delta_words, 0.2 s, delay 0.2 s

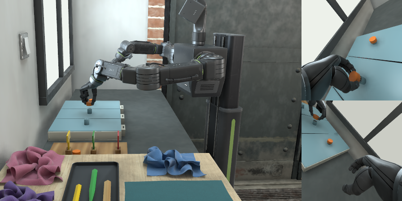R -216 349 1875, 0 100 -1, -93 0 -36, 39, tips 13 13 104, 20 65 105, 6 66 105, -9 34 55, -18 33 50. L -280 403 1505, 0 100 -1, 88 -1 -48, 23, tips 12 -21 104, 20 -56 105, 5 -57 105, -8 -36 47, -19 -36 43. Base. Camera 501, 1 25 97, 100 -3 0

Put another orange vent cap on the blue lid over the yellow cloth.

R right 0 open 1t500500500r500500500l500500500 L down 13 away 1 tipaway 0 close 15t501487496i499506498m500506498r500500500l500500500 B500500500
